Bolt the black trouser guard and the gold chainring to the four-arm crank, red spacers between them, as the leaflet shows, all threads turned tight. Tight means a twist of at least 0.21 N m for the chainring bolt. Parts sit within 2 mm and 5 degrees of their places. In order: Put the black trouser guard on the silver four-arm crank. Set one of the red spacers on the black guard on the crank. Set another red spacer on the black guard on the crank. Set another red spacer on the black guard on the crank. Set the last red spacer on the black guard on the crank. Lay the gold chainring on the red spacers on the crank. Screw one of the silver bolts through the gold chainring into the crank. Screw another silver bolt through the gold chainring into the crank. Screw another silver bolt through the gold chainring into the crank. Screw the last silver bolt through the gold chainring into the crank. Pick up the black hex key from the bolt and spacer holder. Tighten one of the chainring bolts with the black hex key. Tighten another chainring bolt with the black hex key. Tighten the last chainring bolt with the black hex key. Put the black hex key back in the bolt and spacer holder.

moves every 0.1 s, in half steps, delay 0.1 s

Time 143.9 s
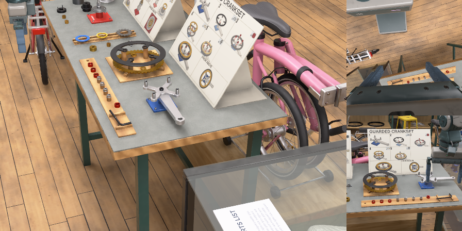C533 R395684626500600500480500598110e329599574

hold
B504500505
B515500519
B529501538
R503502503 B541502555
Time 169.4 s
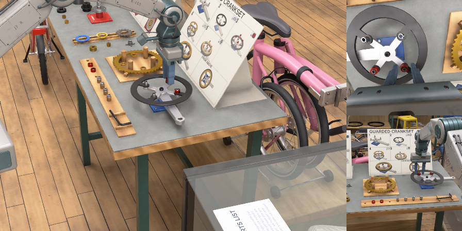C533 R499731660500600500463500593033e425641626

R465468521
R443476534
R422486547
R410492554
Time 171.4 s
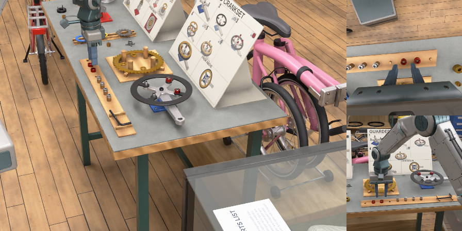C533 R432738699500600499463500593033e391626643

hold
hold
R499512498
R498524496
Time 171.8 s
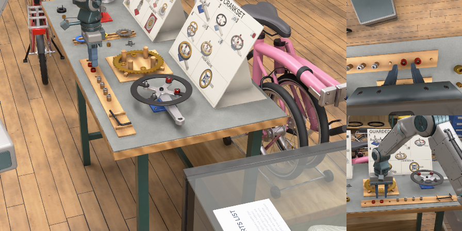C533 R432738699500600500463500593033e391626643

R498528494
R499524498
R499520498
R500516500
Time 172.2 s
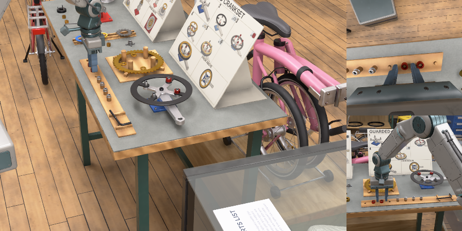C533 R432744698500600500463500593033e392628645

R500510500
hold
hold
hold
R500500500500500500467
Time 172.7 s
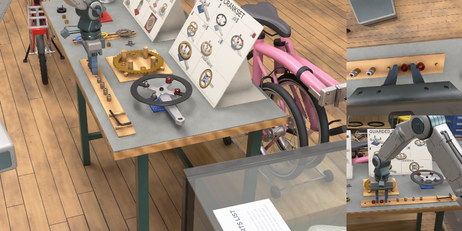C533 R432745698500600500463500593033e392628646

hold
hold
hold
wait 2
R500482500
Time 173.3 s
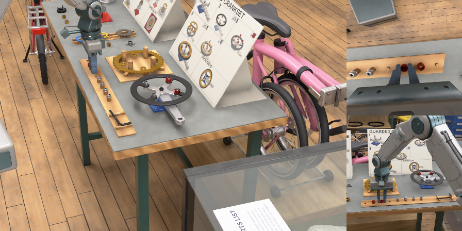C533 R432745698500600500463500593018e392629646

R500462500
R500440500
R501428497
R507434491
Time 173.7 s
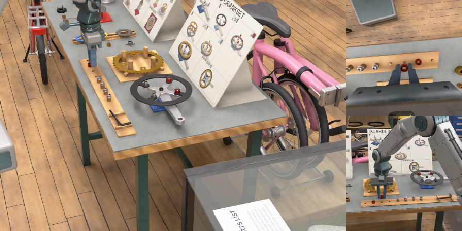C533 R432734698500600500463500593018e390624641

R515448483
R528462469
R543470452
R555478434
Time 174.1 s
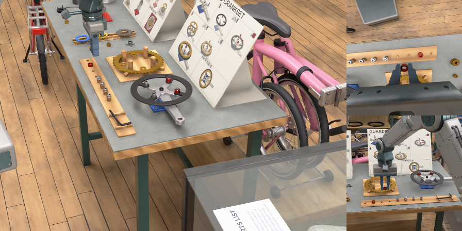C533 R437725692500600500463500593018e390619635

R565484426
R570490422
R571492419
R570494418
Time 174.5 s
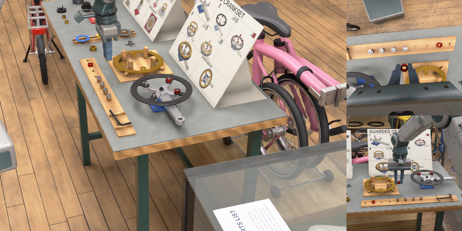C533 R452722676500600500463500593018e395618628

R570492418
R571492419e526502474
R571492419e527504476
R571494419
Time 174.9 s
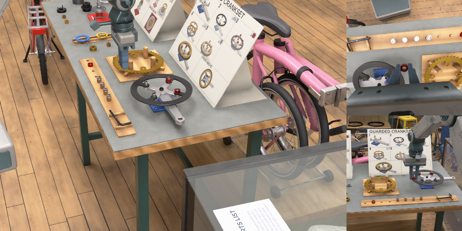C533 R467721660500600500463500593018e401618622

R571494419
R571494419
R570496422
R560498430
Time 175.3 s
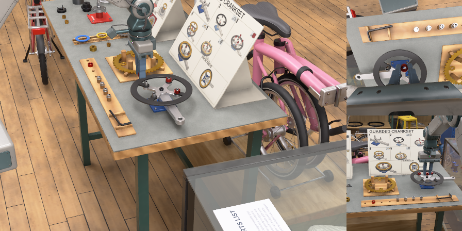C533 R481720643500600500463500593018e409620616

R548502444
R528506467
R512508487
hold
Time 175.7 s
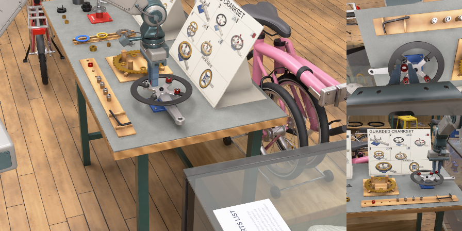C533 R488721635500600500463500593018e413623613

hold
R500500500
hold
R500502500
R500514500
R500528500
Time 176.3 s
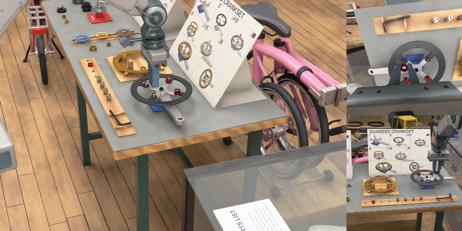C533 R489722635500600500463500593018e414623614

R500532500
R499528498
R499522498
R500520500
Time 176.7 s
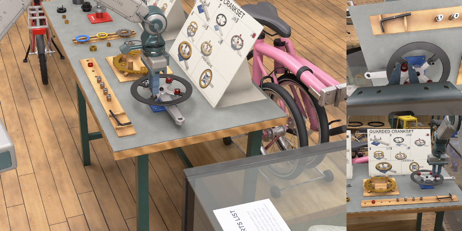C533 R489728635500600500463500593018e416625614

R500518500
R500518500
R500512500
hold
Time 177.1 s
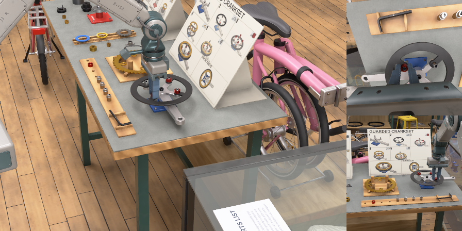C533 R489731635500600500463500593018e417626615

hold
hold
R500500500500500500515
hold
hold
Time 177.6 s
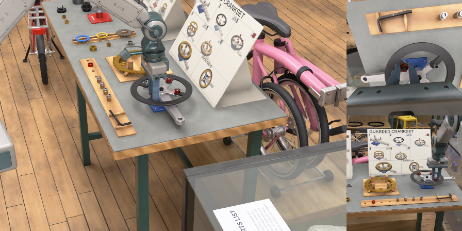C533 R489731635500600500463500593033e417626615

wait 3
R497486503
R491472510
R477470529
R461476548
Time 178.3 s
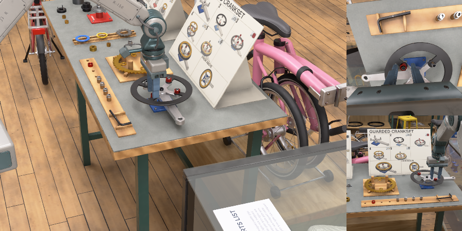C533 R487728637500600500463500593033e414624615

R445486568
R438492577
R434496583
R434498583
